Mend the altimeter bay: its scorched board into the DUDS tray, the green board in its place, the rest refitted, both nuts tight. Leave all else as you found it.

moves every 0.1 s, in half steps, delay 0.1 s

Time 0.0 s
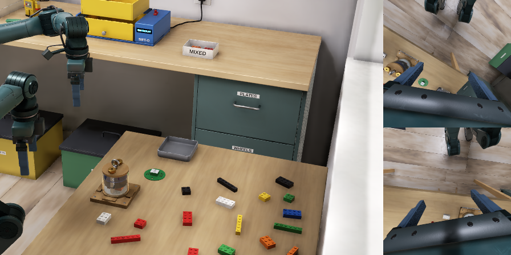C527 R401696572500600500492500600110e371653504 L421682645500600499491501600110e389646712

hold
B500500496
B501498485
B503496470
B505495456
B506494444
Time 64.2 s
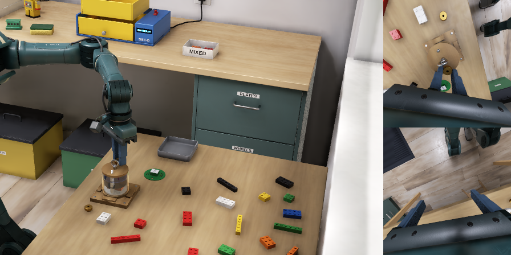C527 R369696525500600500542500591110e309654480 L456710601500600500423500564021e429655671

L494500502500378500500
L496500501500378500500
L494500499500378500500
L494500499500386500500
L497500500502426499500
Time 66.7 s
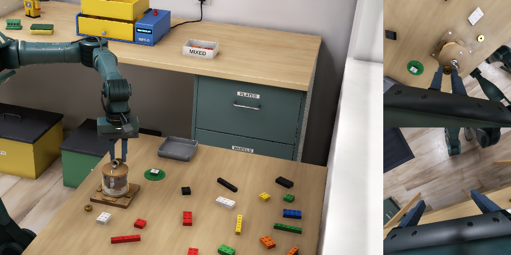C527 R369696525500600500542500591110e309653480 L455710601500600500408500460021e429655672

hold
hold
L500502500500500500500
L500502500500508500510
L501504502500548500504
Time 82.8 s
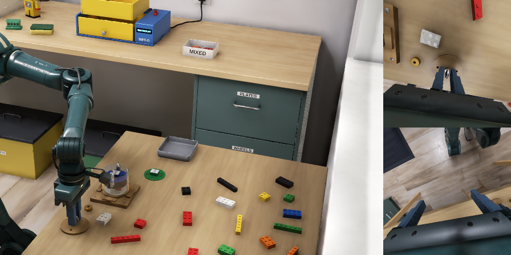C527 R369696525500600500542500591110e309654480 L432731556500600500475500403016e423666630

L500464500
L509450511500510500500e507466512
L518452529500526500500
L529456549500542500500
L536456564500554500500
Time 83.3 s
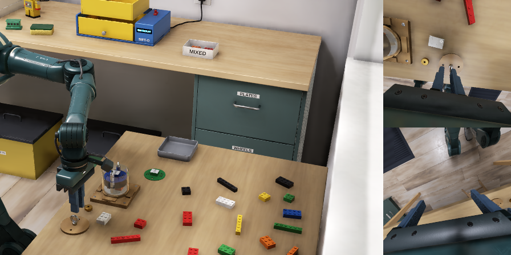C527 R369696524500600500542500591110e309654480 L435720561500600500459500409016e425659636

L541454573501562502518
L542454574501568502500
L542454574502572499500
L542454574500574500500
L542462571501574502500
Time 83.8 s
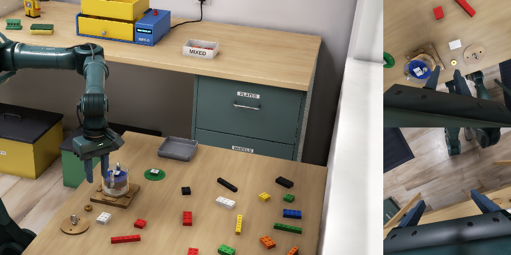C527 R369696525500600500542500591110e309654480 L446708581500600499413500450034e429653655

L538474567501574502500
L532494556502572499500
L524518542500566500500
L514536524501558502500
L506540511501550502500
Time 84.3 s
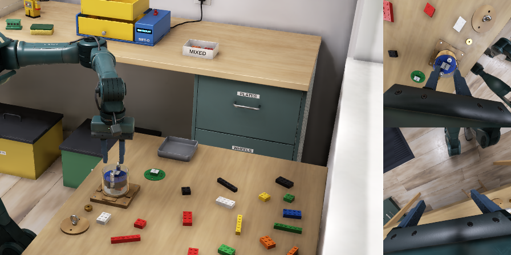C527 R369696525500600500542500591110e309654480 L454708594500600500400500510034e429654665

L503530503500536500500
L501514502
hold
L499500498500500500500
hold
L500500500
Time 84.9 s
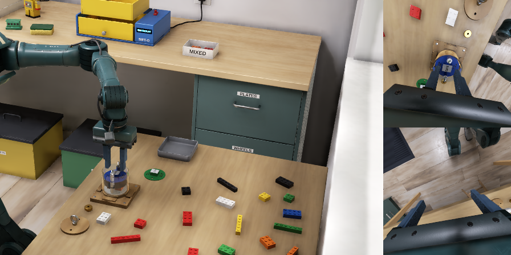C527 R369696525500600500542500591110e309654480 L454712594500600500403500525034e429656666

hold
L500506500
L500516500
L501526502
L501528502
L501520502
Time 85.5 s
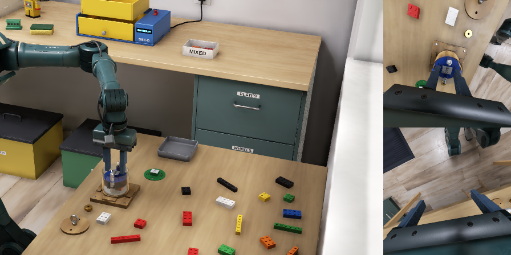C527 R369696525500600500542500591110e309654480 L454716594500600500403500525034e430659666

L500510500
hold
hold
L498500501502500499492
hold
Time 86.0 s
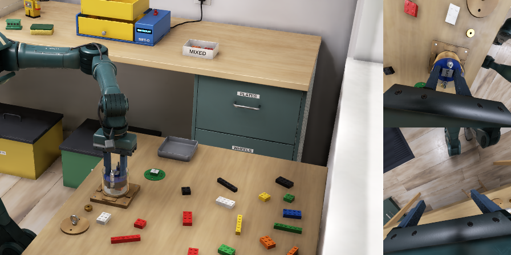C527 R369696525500600500542500591110e309654480 L454718594500600500403500525034e430659666

L500500500500500500500
L500500500500500500492
L500500500
hold
hold
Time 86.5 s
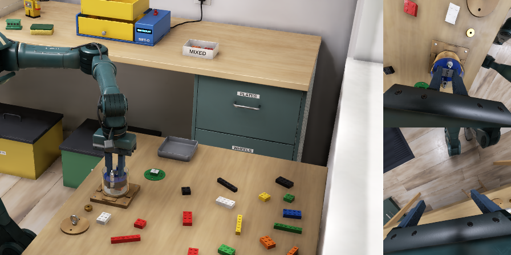C527 R369696525500600500542500591110e309654480 L454718595500600500403500525023e430659666

L500500500500500500492
hold
hold
L500482500
L500462500
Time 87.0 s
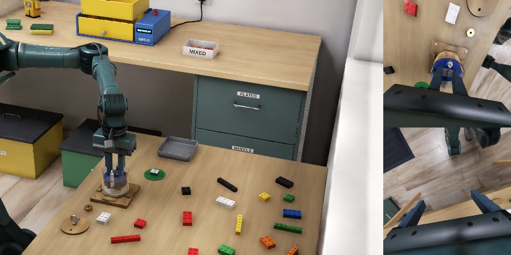C527 R369696525500600500542500591110e309654480 L454717595500600500403500525023e430658666

L502450499
L501450504
L504460527
L507474556
L509496578
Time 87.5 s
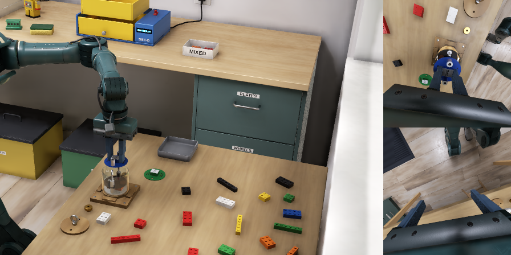C527 R369696524500600500542500591110e309654480 L455706600500600500403500525023e429654671

L509514588
L509530588e482508576
L508540586
L508548581
L509554578
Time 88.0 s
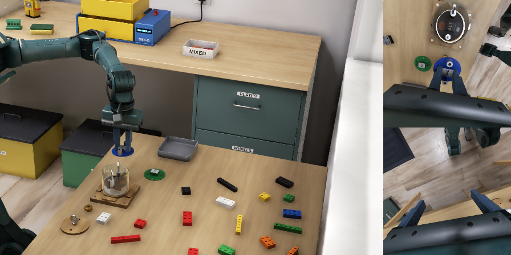C527 R369696525500600500542500591110e309654480 L457714623500600500403500525023e424657691

L508562571
L506566562
L504566543
L502562524
L500546510
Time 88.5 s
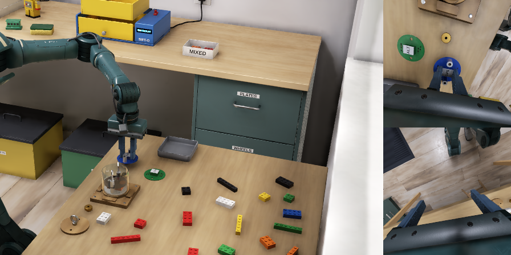C527 R369696525500600500542500591110e309654480 L459731637500600500403500525023e419663700

L501526502
L502510499
hold
L500504500500500500500
hold
L500504500500500500510
L500504500500500500509
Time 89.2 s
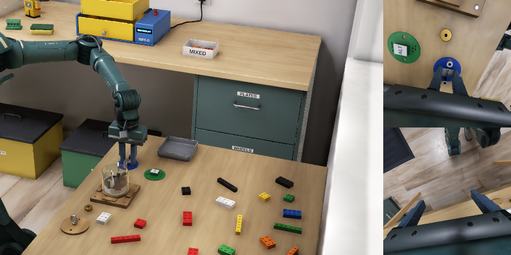C527 R369696525500600500542500591110e309654480 L459734637500600500403500525023e419664700

hold
hold
L500498500
L500482500
L501462494
L498446476
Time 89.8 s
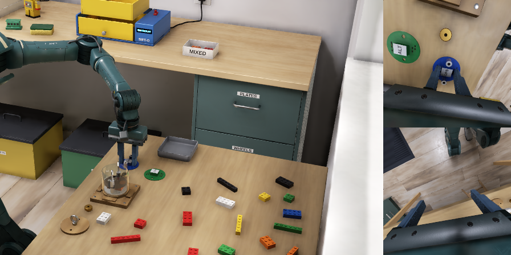C527 R369696525500600500542500591110e309654480 L459732637500600500403500525032e419663700

L494440454500500500503e516474475
L493436431
L492436417
L491442409
L490446405
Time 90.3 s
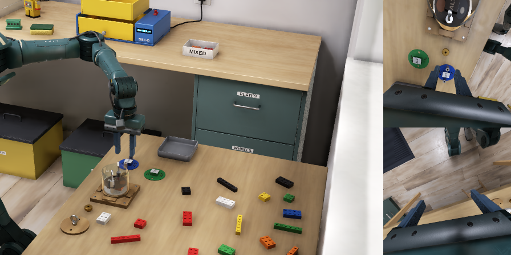C527 R369696525500600500542500591110e309654480 L457715621500600500403500525035e425657687

L488454402
L488464402
L491486415
L494506435
L496526467
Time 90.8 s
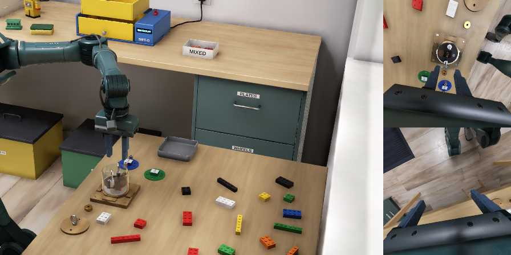C527 R369696524500600500542500591110e309654480 L454707596500600500403500525035e429654667

L498534488
L500526500
hold
hold
hold
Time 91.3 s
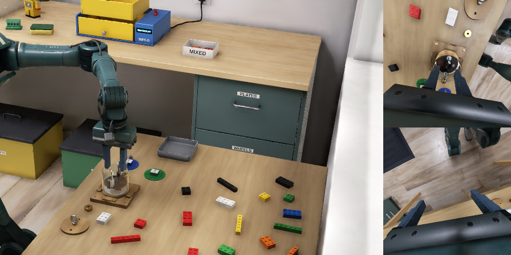C527 R369696525500600500542500591110e309654480 L454712594500600500403500525035e430657666

L500512500
L500526500
L500536500
L501536502
L501534502
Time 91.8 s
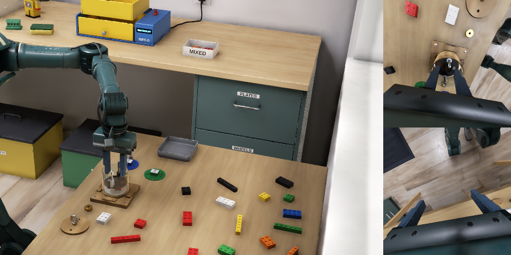C527 R369696525500600500542500591110e309654480 L454719594500600500403500525035e430660666

L501530502
L500518500
hold
hold
L500500500500500500492
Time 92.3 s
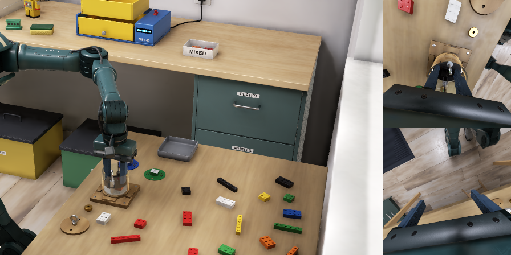C527 R369696525500600500542500591110e309654480 L454723594500600500403500525035e430662666

hold
L500500500500500500492
L500500500500500500492
hold
L500500500500500500492
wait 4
L500482500
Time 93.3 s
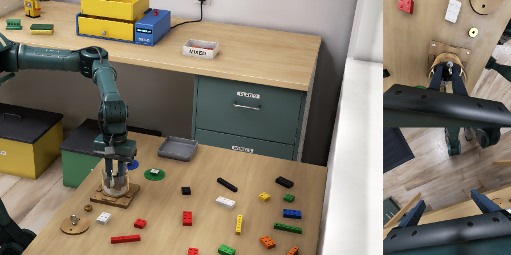C527 R369696525500600500542500591110e309654480 L454723594500600500403500525023e430662666

L500464500
L500452500
L500450500e500470500
L500448500
L503450503
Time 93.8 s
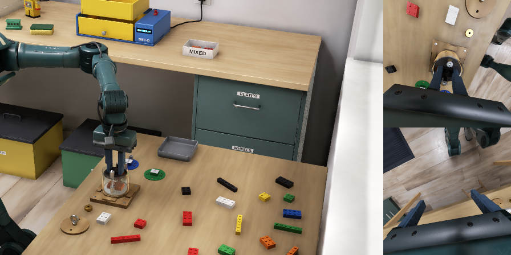C527 R369696524500600500542500591110e309653480 L454712594500600500403500525023e429655666

L514464524
L530476547
L541494564
L545510572
L547520575
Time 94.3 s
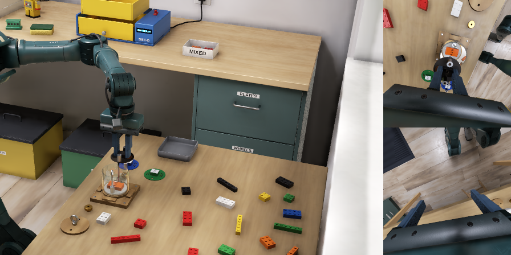C527 R369696525500600500542500591110e309653480 L461706605500600500403500525023e428654675

L549522576
L547522575
L546524573
L548526572
L549526574
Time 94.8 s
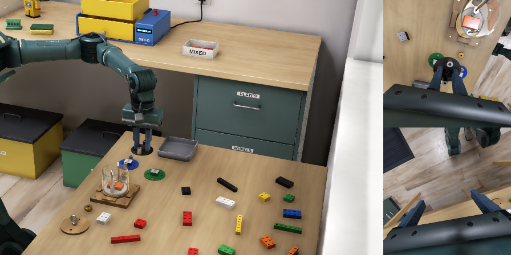C527 R369696525500600500542500591110e309653480 L473712625500600500403500525023e426657685

L547526575
L546526573
L546526573
L548526572
L549526574
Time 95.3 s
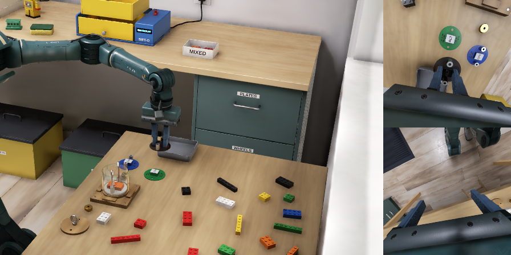C527 R369696524500600500542500591110e309653480 L486719645500600500403500525023e425660689

L547524570
L538524560
L527522543
L516512523
hold
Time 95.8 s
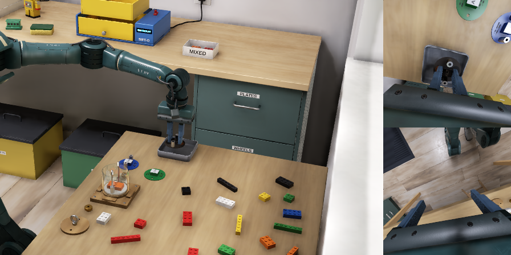C527 R369696525500600500542500591110e309653480 L496725660500600500403500525023e425663686

L500500500
hold
hold
hold
L503510497
L505520496
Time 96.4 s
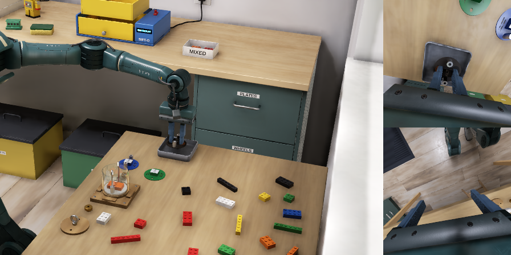C527 R369696525500600500542500591110e309653480 L496726660500600500403500525023e426664686

L506526495
L506526498
L503524497
L502518499
L500510500
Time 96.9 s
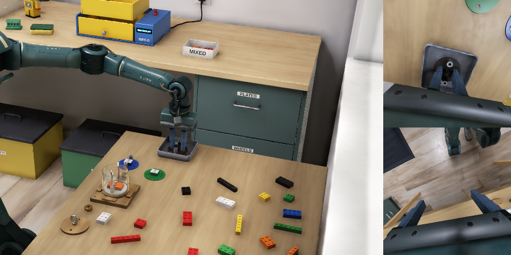C527 R369696525500600500542500591110e309653480 L497732659500600500403500525023e426667683

hold
hold
L500502500
L500502500500500500510
L500502500500500500509
hold
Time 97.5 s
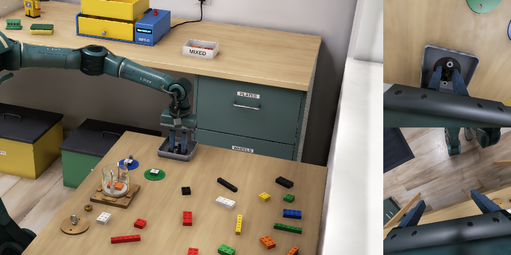C527 R369696525500600500542500591110e309653480 L497733659500600500403500525032e426667683

hold
L500496500
L500480500
L499464498500500500492
L497462487
L494470474500500500497
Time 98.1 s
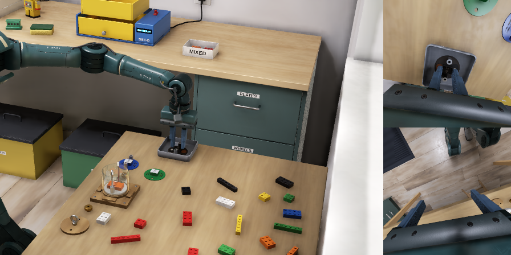C527 R369696525500600500542500591110e309653480 L497727658500600500403500525024e426664684

L493490469
L494506474
L496512485
hold
hold
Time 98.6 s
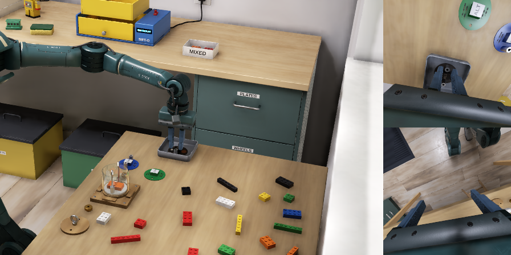C527 R369696525500600500542500591110e309653480 L496727653500600500403500525021e427664682

hold
hold
hold
L501500502
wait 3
L500508500
L500518500
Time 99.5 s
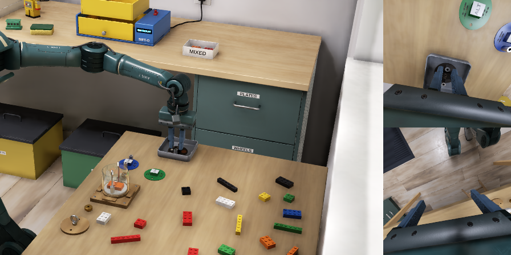C527 R369696525500600500542500591110e309653480 L496727653500600500403500525021e427664682

L497524500
L497522500
L500514500
hold
hold
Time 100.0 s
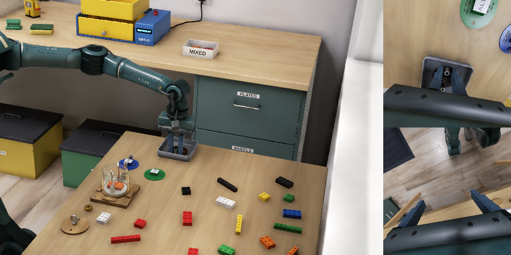C527 R369696525500600500542500591110e309653480 L496732653500600500403500525021e427666682

L500500500500498500494
hold
L500500500500500500494
L500500500500502500494
hold
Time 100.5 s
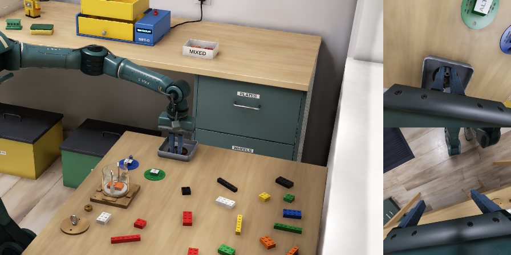C527 R369696525500600500542500591110e309653480 L496732653500600500403500525012e427666682

L500500500500500500496
hold
L500500500500500500496
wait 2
L500488500
L499476498
L495462491
L489460480
